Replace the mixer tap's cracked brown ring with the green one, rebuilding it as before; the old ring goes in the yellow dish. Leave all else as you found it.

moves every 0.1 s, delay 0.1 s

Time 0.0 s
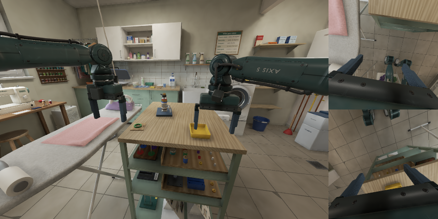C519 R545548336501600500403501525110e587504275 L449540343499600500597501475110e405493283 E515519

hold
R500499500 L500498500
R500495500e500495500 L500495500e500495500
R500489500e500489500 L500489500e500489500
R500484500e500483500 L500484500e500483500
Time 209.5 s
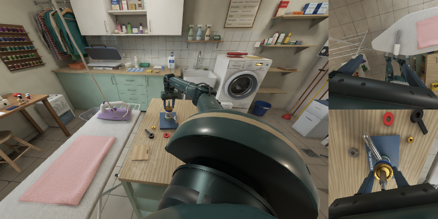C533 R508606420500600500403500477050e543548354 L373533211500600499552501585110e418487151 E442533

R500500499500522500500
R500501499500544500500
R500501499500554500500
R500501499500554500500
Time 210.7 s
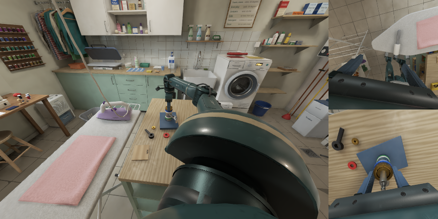C533 R508606420500600500529500596050e543549354 L373533211500600499552501585110e418487151 E442533

R500501499500555500500
R500501499500554500500
R500501499500555500500
R500501499500555500500
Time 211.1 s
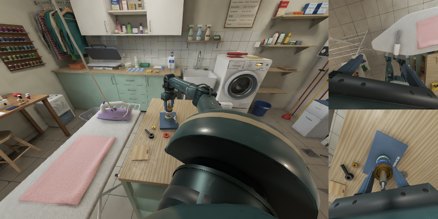C533 R508606420500600500589500546050e543550354 L373533211500600499552501585110e418487151 E442533

R500501499500555500500
R500501499500555500500
R500501499499554500500
R500501499499554500500
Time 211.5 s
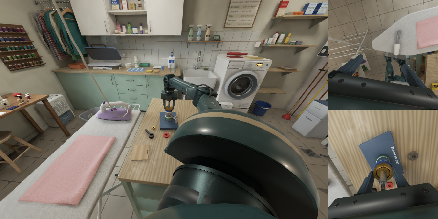C533 R508606420500600500595500469050e543550354 L373533211500600499552501585110e418487151 E442533

R500501499500555500500
R500501499500555500500
R500501499500554500500
R500501499500554500500
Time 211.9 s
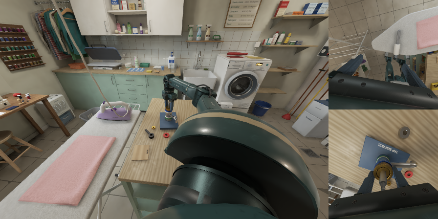C533 R508606420500600500544500410050e543550354 L373533211500600499552501585110e418487151 E442533

R500501499500554501500
R500501499500555501500
R500501499500555500500
R500501499500552500500
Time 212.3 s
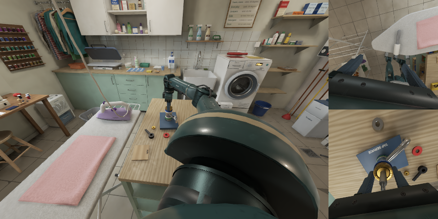C533 R508606420500600500466500406050e543551354 L373533211500600499552501585110e418487151 E442533

R500501499500539500500
R500501499500525500510
R500501499500512500500
hold
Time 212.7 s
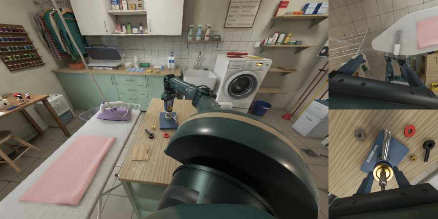C533 R508606420500600500431500428060e543551354 L373533211500600499552501585110e418487151 E442533

hold
R500500500500496500500
R500500500500478500500
R500500500500458499500
